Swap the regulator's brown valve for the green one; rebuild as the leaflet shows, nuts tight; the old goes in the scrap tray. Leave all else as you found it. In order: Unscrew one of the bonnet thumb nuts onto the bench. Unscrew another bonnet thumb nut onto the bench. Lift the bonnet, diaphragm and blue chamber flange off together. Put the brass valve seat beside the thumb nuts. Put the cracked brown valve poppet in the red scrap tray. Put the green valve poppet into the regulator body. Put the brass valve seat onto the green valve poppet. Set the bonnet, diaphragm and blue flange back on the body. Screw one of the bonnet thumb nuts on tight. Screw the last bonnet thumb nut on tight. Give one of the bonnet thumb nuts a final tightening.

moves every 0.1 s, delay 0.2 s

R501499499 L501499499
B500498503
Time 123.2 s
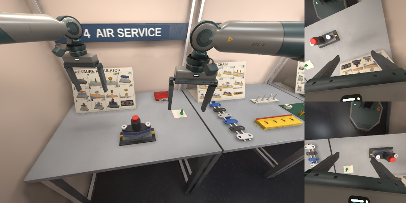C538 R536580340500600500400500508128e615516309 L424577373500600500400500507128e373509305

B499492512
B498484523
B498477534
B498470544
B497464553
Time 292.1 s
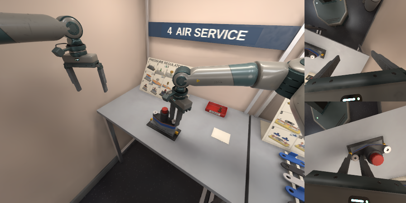C538 R530617355500600500441500581034e608536321 L424577373500600500400500507128e373509304

R501500499501427500500
R501499499501427500500
R501499498501427499500
R501499498500427499500e498507502
R500499499500437499500
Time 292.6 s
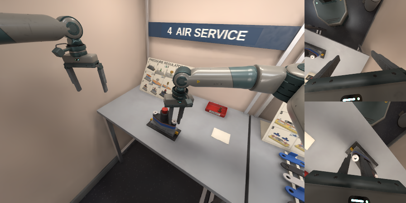C538 R530618355499600500401499487034e609540321 L424577373500600500400500507128e373509304

R500499499500460500500
R500499499500481500500
hold
hold
hold
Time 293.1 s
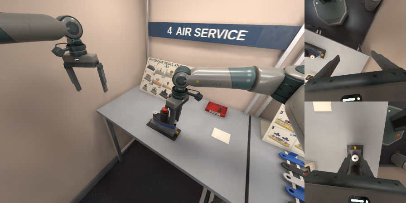C538 R530617355500600500430500428034e609542322 L424577373500600500400500507128e373509304

R501499499500524500466
R501499499500548500500e499496500
R501499499500565500500
R501499499500571500500
R501499500500572500500e497492500
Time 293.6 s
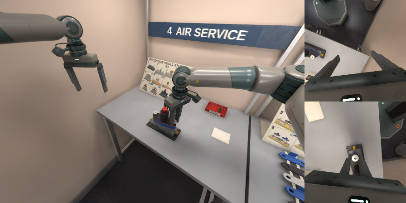C538 R530617355500600500411500454027e608541322 L424577373500600500400500507128e373509304

R501499500500573500500
R501499500500573500500
R501499500500573500500
R501499500500573500500e496491500
R501499499500573500500
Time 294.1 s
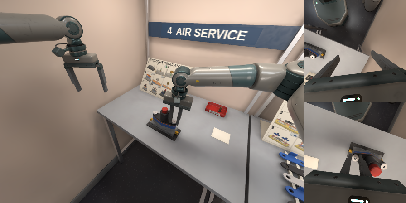C538 R530617355500600500416500554027e608538322 L424577373500600500400500507128e373509305

R501499499500574500500
R501499499500574500500
R501499499500573500500e497490499
R501499499500573500500
R501499499500573500500
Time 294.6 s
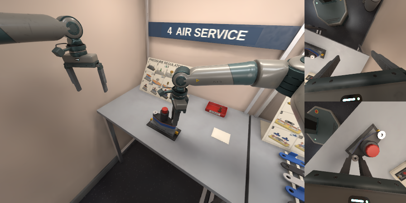C538 R530617355500600500507500600027e607534321 L424577373500600500400500507128e373509305

R501499499500573500500e496489499
R501499499500573501500
R501499499500573501500
R501499499500573500500e494488499
R501499499500573500500
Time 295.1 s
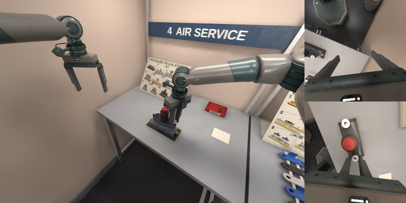C538 R530618355500600500591500542027e606529321 L424577373500600500400500507128e373509305

R501499499500574501500
R501499499500574501500
R501499499500573501500e493486498
R500499499500573501500
R500499499500570500500
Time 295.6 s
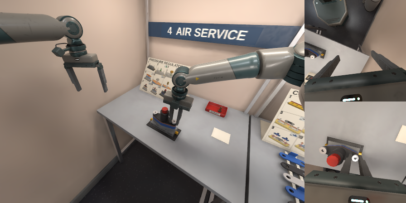C538 R530617355500600500580500440027e604524320 L424577373500600500400500507128e373509305

R500499499500535500500
R500499499500489500510
R501499499500452500507
R501499499500434500500e506515503
R502499499501428500500
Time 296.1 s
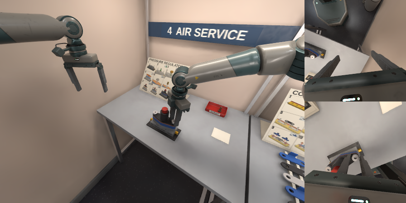C538 R530617355500600500541500409036e602520319 L424577373500600500400500507128e373509305

R501499499501427500500
R501500499501427500500
R501500499500427500500e504514503
R501500499500427500500
R500499499500427500500
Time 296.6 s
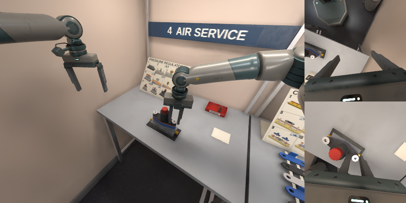C538 R530617355500600500599500489034e605526320 L424577373500600500400500507128e373509304

R500499499501427500500
R500499499501427500500e503512502
R501499499501427500500
R501499499500427500500
R501500498500427499500
